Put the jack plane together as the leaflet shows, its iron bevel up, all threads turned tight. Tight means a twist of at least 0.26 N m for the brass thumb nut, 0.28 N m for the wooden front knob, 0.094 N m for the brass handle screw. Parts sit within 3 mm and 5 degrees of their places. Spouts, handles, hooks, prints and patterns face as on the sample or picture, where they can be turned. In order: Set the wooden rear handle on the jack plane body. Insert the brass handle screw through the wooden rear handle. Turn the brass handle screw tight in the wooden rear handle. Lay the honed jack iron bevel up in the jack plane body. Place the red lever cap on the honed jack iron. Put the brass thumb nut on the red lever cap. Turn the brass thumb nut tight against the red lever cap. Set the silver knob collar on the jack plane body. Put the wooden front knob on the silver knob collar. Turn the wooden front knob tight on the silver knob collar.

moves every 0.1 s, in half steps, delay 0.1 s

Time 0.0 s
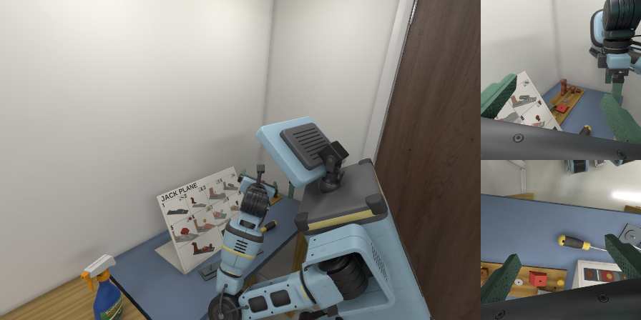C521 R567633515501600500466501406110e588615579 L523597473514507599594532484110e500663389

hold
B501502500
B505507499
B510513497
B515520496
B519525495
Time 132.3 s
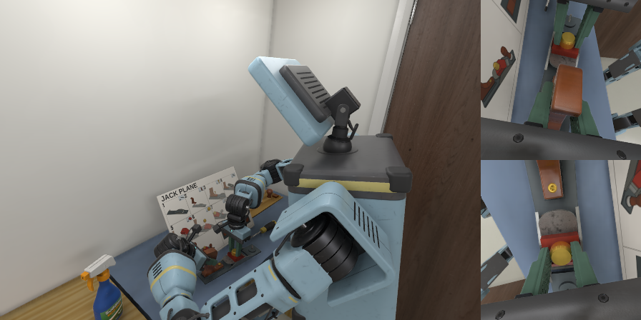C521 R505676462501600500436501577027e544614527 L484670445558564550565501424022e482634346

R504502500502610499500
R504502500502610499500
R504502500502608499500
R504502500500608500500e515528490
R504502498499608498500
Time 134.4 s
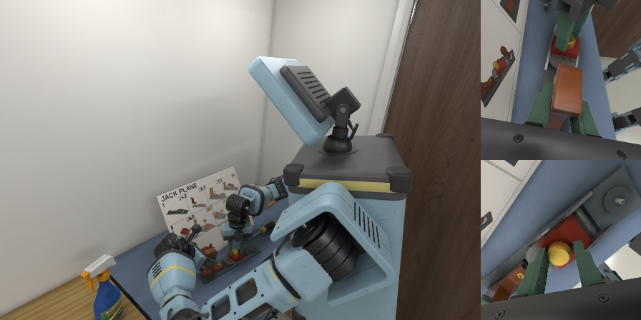C521 R506676463501600500594499534034e553631521 L484670445559564550564500423022e482634346

R500500500500390500500
R502500499498392501500
R500498500498392501500
R500498500500390500500
R500500500500390500500
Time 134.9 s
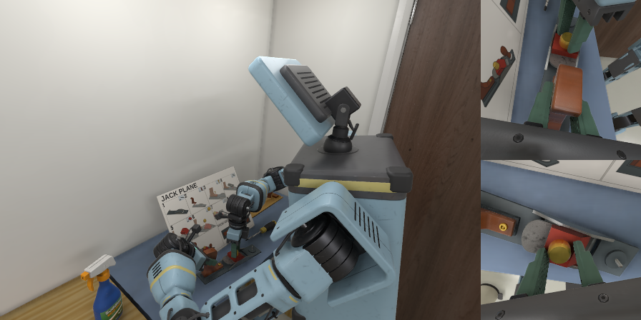C521 R506676463501600500518500598034e548621526 L484670445559564550564500423022e482634346

R500500500499392498500
R500500500499392498500
R500500500500390500500
R500500500500390500500
R500498500498392501500
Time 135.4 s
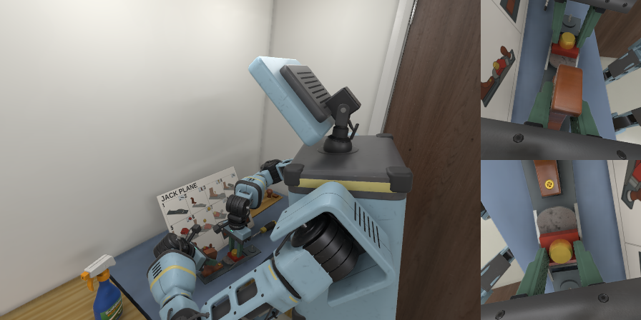C521 R506676463502600501424501565034e544613527 L484670445559564550564500423022e482634346

R500498500497392499500
R502500499500390500500
R502500499500390500500e482468500
R500500500499392498500
R500500500500392500500
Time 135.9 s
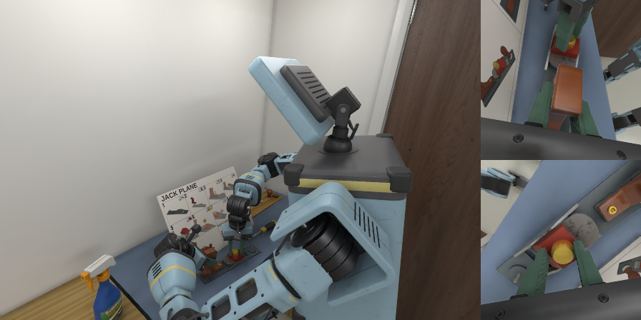C521 R506676462501600500406501467034e540605528 L484670445559564550564500423022e482634346

R502500499500392500500
R500498500499390498500
R500498500499390498500
R500500500500390500500
R500500500500392500500
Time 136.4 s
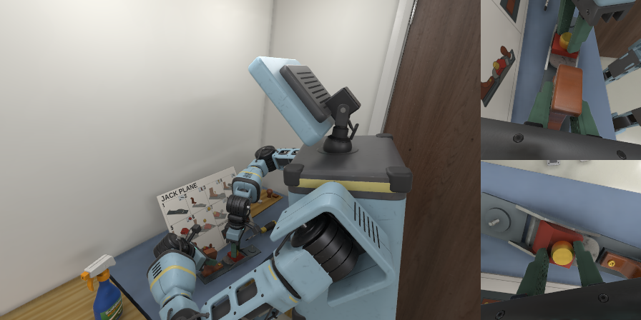C521 R506676462502600500481500402034e537598528 L484670445559564550564500423022e482634346

R500500500500392500500
R500500500500390500500
R500500500499398498500
R502500499499438498500
R500500500500478500500
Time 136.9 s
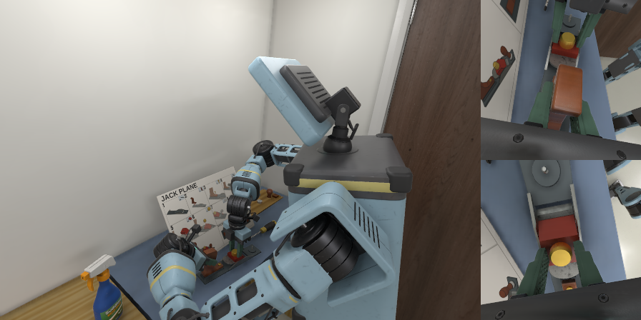C521 R506676462501600500574499432034e533592527 L484670445559564550564500423022e482634346

hold
hold
R499498498500502500497
R499496498500508500500
R499498498500542500497e503502501
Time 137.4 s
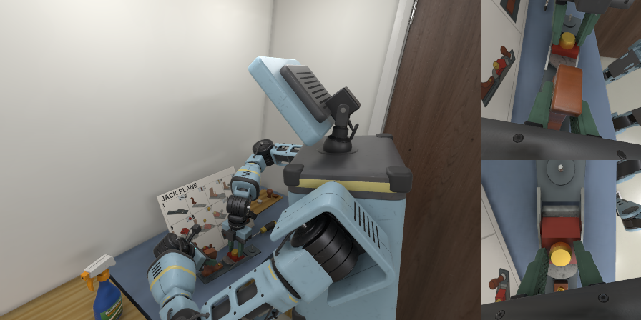C521 R505676462502600500580499439031e533592527 L484670445559564550564500423022e482634346

R500502500500578500500
R500502500500594500497
R500502500500598500500
R500504500501600502500
R500504500501600502500
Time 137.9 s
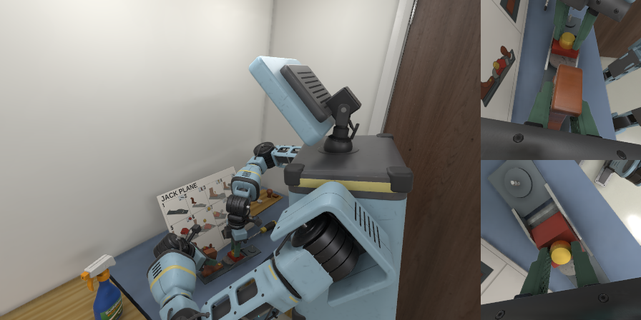C521 R505676462502600500524500403028e535595527 L484670445559564550564500423022e482634346

R501504502500598500500
R501504502500598500500e508520503
R501504502502600499500
R501504502500600500500
R501504502500598500500
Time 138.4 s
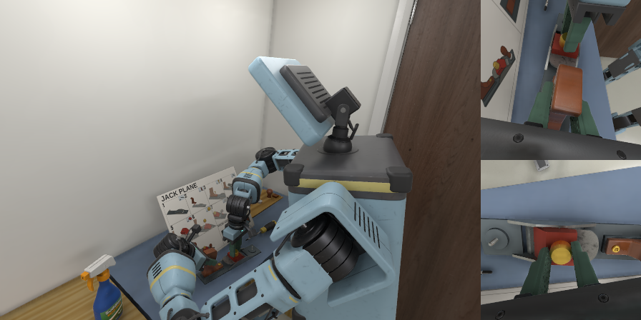C521 R505676462501600500435501424028e538601528 L484670445559564550564500423022e482634346

R501504502502598499500
R501504502502600499500
R501504502500600500500
R501504502500598500500
R504504503502600499500e512522498
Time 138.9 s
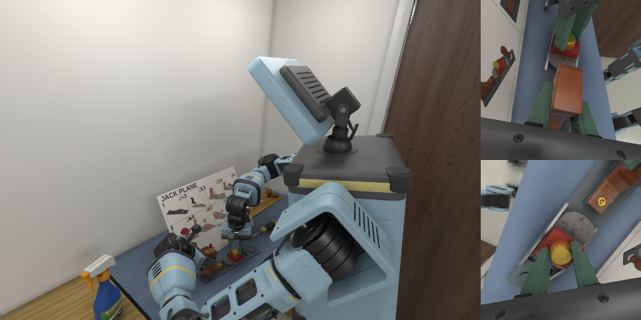C521 R505676462501600500400501507028e541609528 L484670445559564550564500423022e482634346

R504504503502600499500
R503504501502598499500
R503504501502598499500
R503504501500592500500
R503504501500558500500
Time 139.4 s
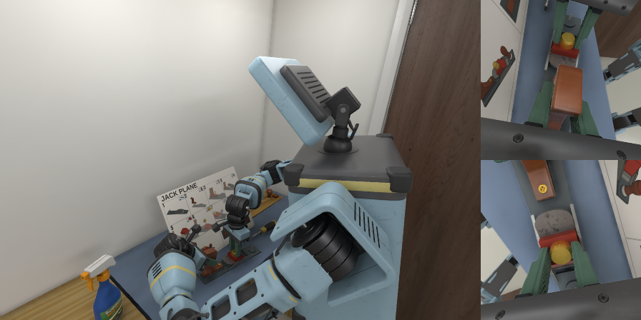C521 R505676462501600500447501585028e545615527 L484670445559564550564500423022e482634346

hold
hold
hold
R503502501502526499493
R503502501502550499500
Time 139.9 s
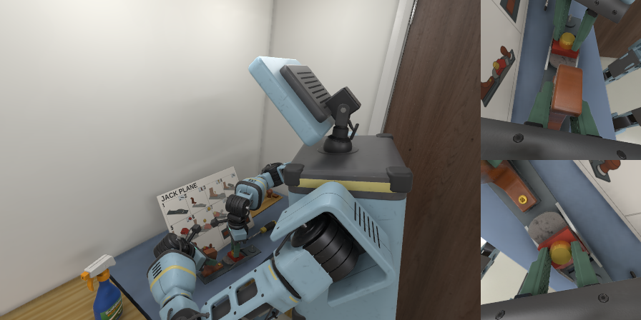C521 R505676462501600500470500596028e546618526 L484670445559564550564500424022e482634346

R503502501500548500500
R503502501500538500500
R503502501500526500500
R503502501502518499500
hold
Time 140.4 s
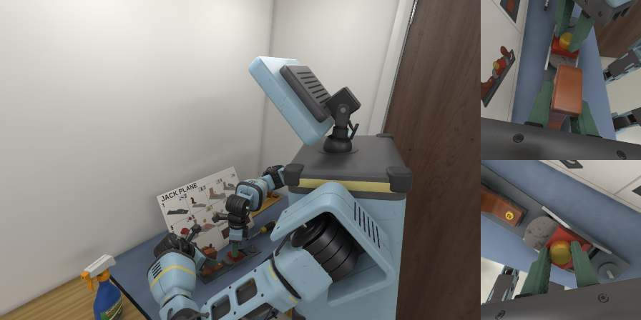C521 R505676462501600500506500600027e548621526 L484670445559564550564500423022e482634346

hold
R502502499500528500500
R502502499500552500500e505510497
R500502500500550500504
R500502500500540500500
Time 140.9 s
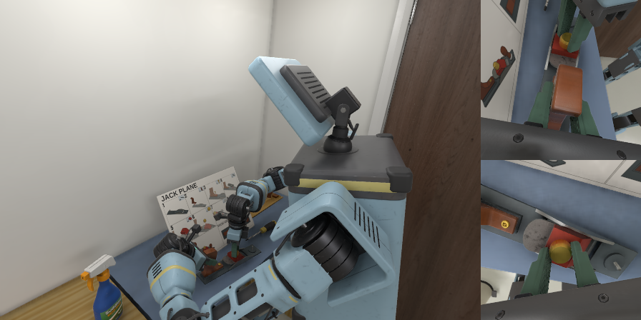C521 R505676462501600500528500596027e548622525 L484670445559564550564501423022e482634346

R500502500500528500500
R500502500500518500504
hold
hold
hold
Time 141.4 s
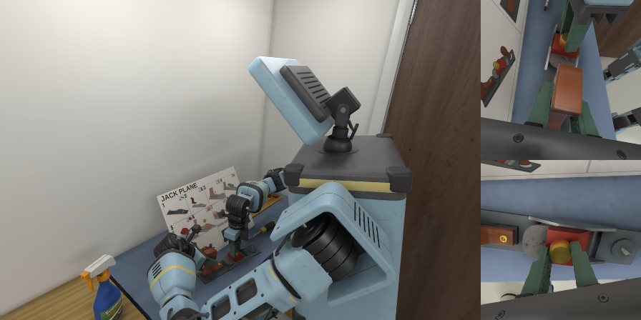C521 R505676462501600500548500588026e549624524 L484670445559564550564501423022e482634346

hold
R500502500500502500524
hold
hold
hold
hold
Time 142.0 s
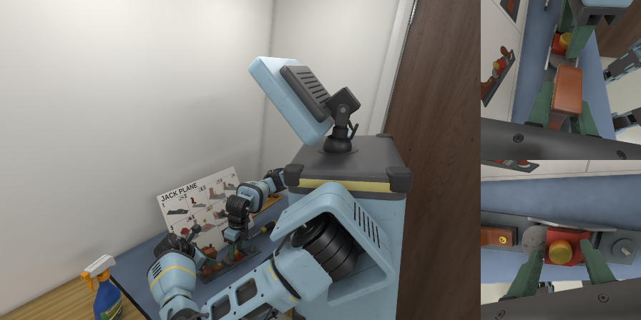C521 R505677462501600500549499587050e549624524 L484670445559564550564500423022e482634346

hold
R500490500
R500476500
R512466510501500502500
R535466524502498504500
R552472547504496507500
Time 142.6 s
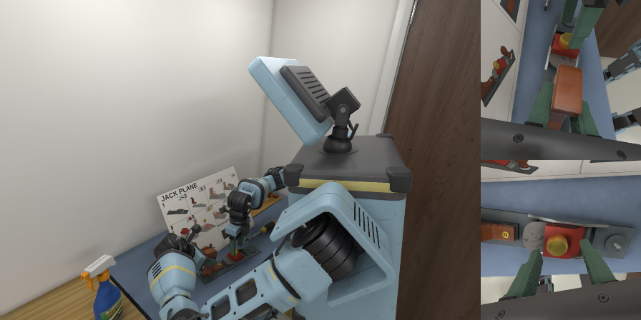C521 R507671464500600500549500587050e549622526 L484670445559564550564500423022e482634346

R555484571504494512500
R553492585503492514500
R551494593505490513500
R545496596506490515500
R542498598506492515500
